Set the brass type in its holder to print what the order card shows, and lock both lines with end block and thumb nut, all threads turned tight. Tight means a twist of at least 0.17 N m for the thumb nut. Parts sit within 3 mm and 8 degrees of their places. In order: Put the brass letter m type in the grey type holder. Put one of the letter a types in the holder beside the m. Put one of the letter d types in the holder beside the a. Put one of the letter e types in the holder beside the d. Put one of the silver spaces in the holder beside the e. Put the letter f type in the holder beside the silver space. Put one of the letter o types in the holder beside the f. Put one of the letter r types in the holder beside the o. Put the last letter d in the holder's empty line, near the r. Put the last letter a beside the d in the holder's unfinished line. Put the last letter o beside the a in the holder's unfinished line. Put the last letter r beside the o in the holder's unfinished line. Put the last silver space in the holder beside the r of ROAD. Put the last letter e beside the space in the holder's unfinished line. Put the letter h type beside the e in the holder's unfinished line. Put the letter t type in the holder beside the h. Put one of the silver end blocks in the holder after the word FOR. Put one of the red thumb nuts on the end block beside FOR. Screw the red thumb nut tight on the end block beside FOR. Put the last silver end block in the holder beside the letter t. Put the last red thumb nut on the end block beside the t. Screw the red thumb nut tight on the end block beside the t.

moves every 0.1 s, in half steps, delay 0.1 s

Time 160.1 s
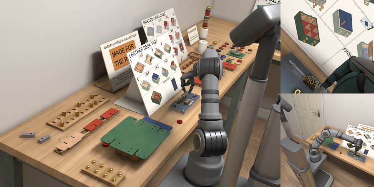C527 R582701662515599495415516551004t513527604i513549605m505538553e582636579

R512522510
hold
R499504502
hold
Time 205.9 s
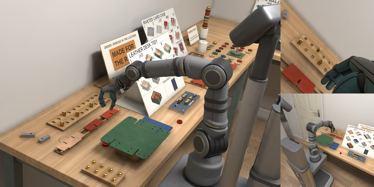C527 R488693590501600500415501552025t513521604i518558605m504558605e579624545

R374510432499502502500
R374510432
R374510432
R374512432502502501500
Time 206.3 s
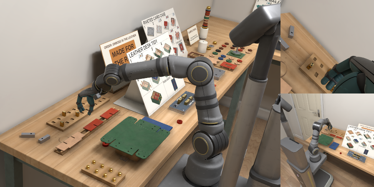C527 R467694578501600500415501553025t513521604i518558605m504558605e566629555

R375512431
R378514434502502501500
R387528438
R403544447
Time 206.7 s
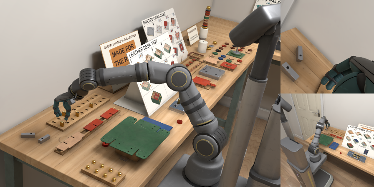C527 R447696567501600500416501554025t513521604i518558605m504558605e548639557

R436562464
R466572482
R488566495e485522503
R499552502e494512508
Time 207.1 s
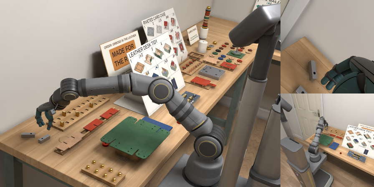C527 R434704560501600500416501554025t513521604i518558605m504558605e536650553

R502532501
hold
hold
hold
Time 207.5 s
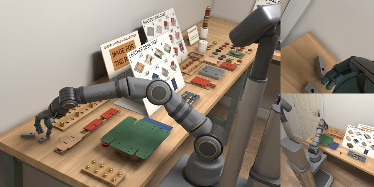C527 R434711560500600500416500554025t513521604i518558605m504558605e535652554

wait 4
R502498504
hold
hold
hold
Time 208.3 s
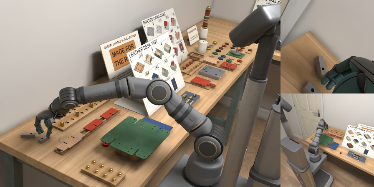C527 R434711560500600500416500554025t513521604i518558605m504558605e535652554

hold
R502514501500502500500t500505500i500495500m500495500
R499528502500504500500
R499532502t500505500i500495500m500495500
R499524502t500504500i500495500m500495500
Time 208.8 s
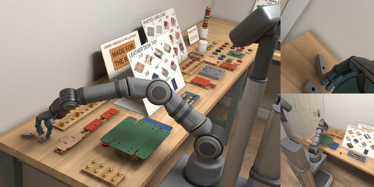C527 R434713560500600500416500555018t513524604i518555605m504554605e535652554

Rt500504500i500495500m500495500
Rt500504500i500494500m500495500
Rt500502499i500498499m500499499
Rt500508497i500495498m500498499
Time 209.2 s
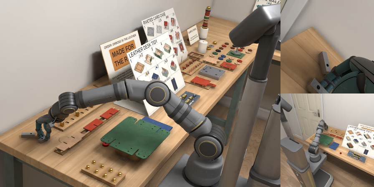C527 R434716560500600500417500555011t513526605i518550606m504550606e534653554

Rt501514495i500492496m500497498
Rt501515495i499491497m500496498
Rt501515495i499491497m500495498
R502496501
R502488501
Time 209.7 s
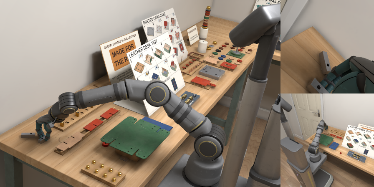C527 R434716560500600500417500555009t513528604i517549605m503550605e534653554

R502474501
R502450501
R503430503
R512410508
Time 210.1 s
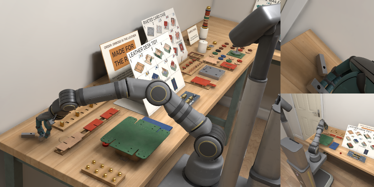C527 R434712560500600500417500555009t513528604i517549605m503550605e535652554

R527402518
R558422536
R591450553
R613476564
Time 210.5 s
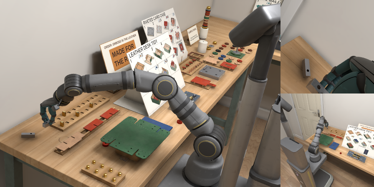C527 R439698563500600500417500555009t513528604i517550605m503550605e539646554

R625488569
R628494572
R628494572
R628494572
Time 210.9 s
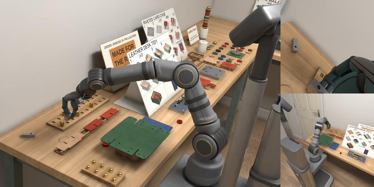C527 R459696574499600500417499555009t513528604i517550605m503550605e557633556

R627494570
R627494570
R627492570
R627492570
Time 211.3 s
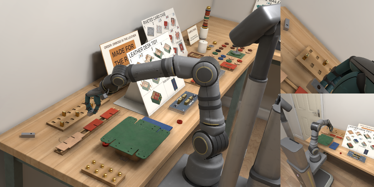C527 R479695585500600500417500555009t513528604i517550605m503550605e572626551

R627492570
R627494570
R625492572
R625492572
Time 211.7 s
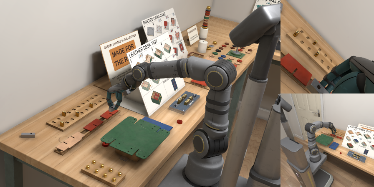C527 R499694596500600500417500555009t513528604i517550605m503550605e582624541

R624494573
R624496573
R623496575
R620498578
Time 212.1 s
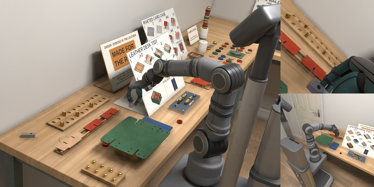C527 R519693608500600500417500555009t513528604i517550605m503550605e587624536

R619500579
R616502583
R615502587
R611504591
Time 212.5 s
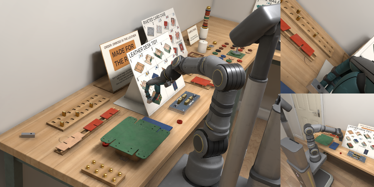C527 R538693620500600500417500555009t513528604i517550605m503550605e588624538

R609508595
R603510598
R599514602
R591518603500500500500
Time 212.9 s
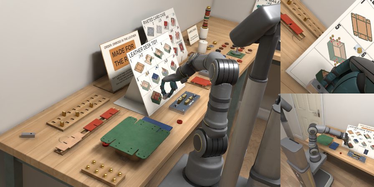C527 R556694636500600500417500555009t513528604i517550605m503550605e586624548

R582526598e501528598
R562542576
R540556549
R518558525
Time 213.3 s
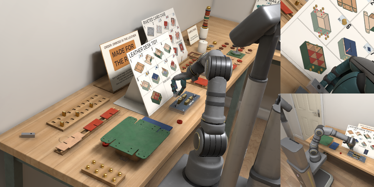C527 R569699650500600499416500555009t513528604i517550605m503550605e586628563

R507548511501500498500
R502530504
hold
R498504499
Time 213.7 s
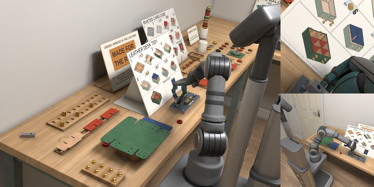C527 R570707653500600500416500555009t513528604i517550605m503550605e586630569

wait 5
R497500500
hold
hold
R497502500500498500500
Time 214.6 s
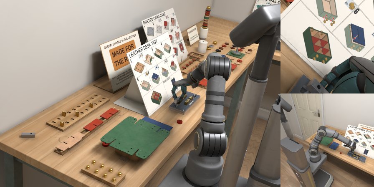C527 R570707652500600500416500555009t513528604i517550605m503550605e586630569

R499506502502496501500
R499510502502494501500
R499510502
R499510502
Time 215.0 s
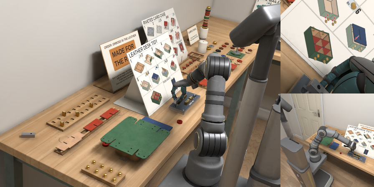C527 R570708652500600500415500553009t513528604i517550605m503550605e586630569

R500508500
R500508500
R500508500
R499506502
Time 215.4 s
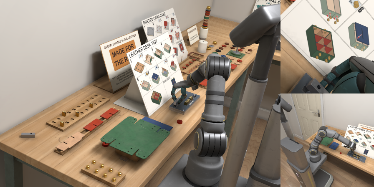C527 R570710652500600500415500552009t513528604i517549605m503550605e586631570

R499504502
hold
hold
hold
R499504502497504495500
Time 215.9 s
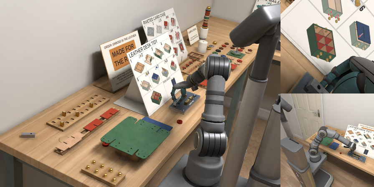C527 R570710653500600500415500552009t513528604i517549605m503550605e586631571

R499508502495508490500t502513496i500490496
R497510503495508490500
R497508500497504495500
R499506502500494497500
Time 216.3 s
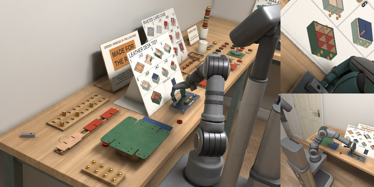C527 R570711653503600498417504555009t513528604i518549605m503550605e585631571

R499504502500486500500
R496502502500478500500
R496502502500474500500
R496502502501472498500
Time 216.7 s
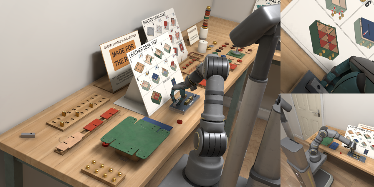C527 R570712653504600498414505550009t513527604i518549605m503549605e585632572

R497500500503474500500
R498500499506490502500
R501500498510508506500
R503500497511520509500
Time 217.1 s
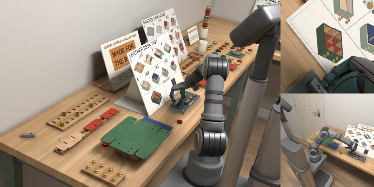C527 R570712653505600500408504538009t514527605i518549605m503548605e586633574

R503500497511522509500t500515495i499491497m500497499
R501500498506512505500
R500500500503500503500
R499502502499496502500
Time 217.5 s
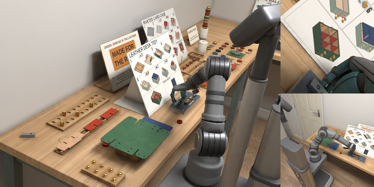C527 R570712653500600506412498548009t513527604i518549605m503549605e587631571

R499502502495498503500
hold
hold
hold
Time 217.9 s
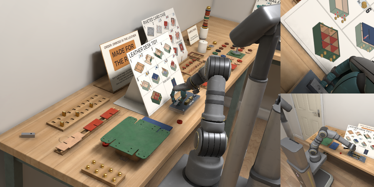C527 R570713653499600504412497547009t513527604i518549605m503549605e587632572

hold
Rt500507498i500495498m500498499
Rt500499500i500499500m500499500
R500498500i500501500m500501500
Rt500499500i500502500m500502500
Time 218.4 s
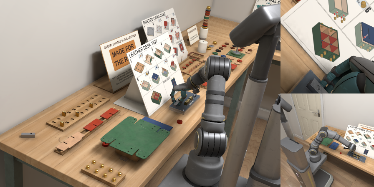C527 R570713653499600503412497547011t513526605i518550606m503550606e587632572

R500498500t500498500i500502500m500503500
Rt500497500i500503500m500503500
Rt500493500i500509500m500508500
Rt500495500
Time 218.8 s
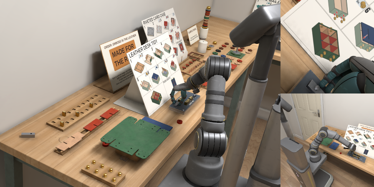C527 R570713653499600504412497547017t513523605i518553606m503553605e587632572

R497494500
R497488500497502500500i500502500
R499476502
R499464502496502499500
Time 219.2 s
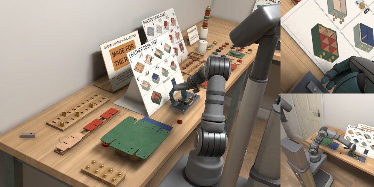C527 R570711653499600503412497547028t513519605i518560605m503559605e587632572

R500448500
R500436500497500497500
R500434500497500497500
R499444502
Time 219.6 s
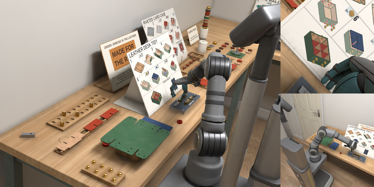C527 R570703653499600501412499548028t513519605i518560605m503559605e587630570

R499464502
hold
hold
hold
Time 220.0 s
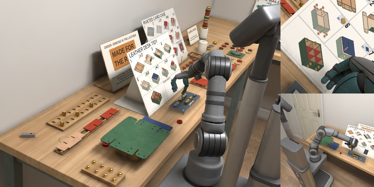C527 R570697653500600501412500548028t513519605i518560605m503559605e586630568

hold
Rt500499500i500502500
Rt500493501i499509501m501493495
Rt500483501i497519501m501481481
Rt500476500i496522500m502478466
Rt500477498i496520497m502486467
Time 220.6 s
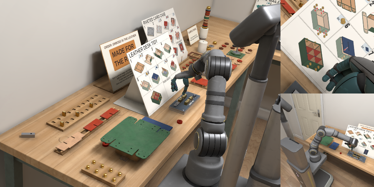C527 R570697653500600500412500548035t513512606i517569607m503550599e586630568

hold
Rm500500490
hold
Rm500500497
